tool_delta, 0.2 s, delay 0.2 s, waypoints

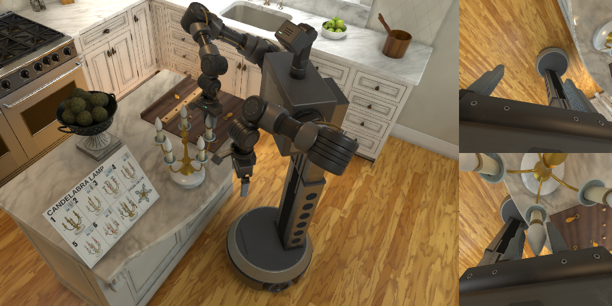R -51 1033 1158, 0 100 0, -77 0 64, 41. L 66 900 736, 0 100 0, -21 0 98, 110. Base. Camera 1341, 3 73 69, 100 -4 0

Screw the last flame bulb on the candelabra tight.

R501500500500500395500 L500501500 B500500501
